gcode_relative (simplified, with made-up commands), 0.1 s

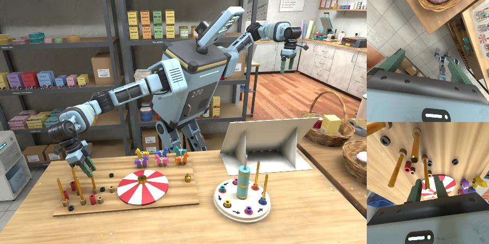R 134 -750 126, 23 26 -94, -74 67 1, 32. L 422 418 380, 0 0 -100, 0 -100 0, 110. Base. Camera 966 -1044 727, -63 64 -44, 72 69 -2

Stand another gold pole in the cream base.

T1 G91 G1 X0.5 Y0.1 Z0.0 A0.0 B0.0 C0.0 S23.6
